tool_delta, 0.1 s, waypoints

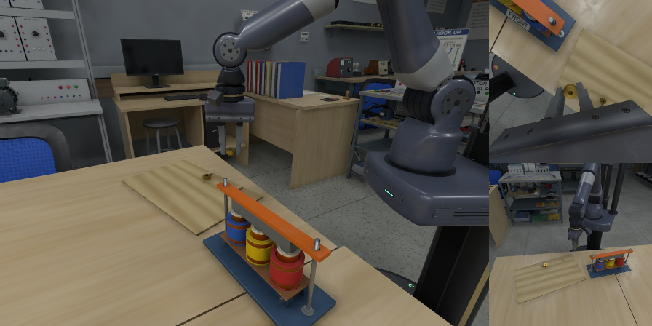R -32 220 607, 0 100 1, -100 0 1, 26. Base. Camera 1160, 0 39 92, 100 -1 0

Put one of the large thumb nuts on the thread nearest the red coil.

R579459479500500466492 B500500500
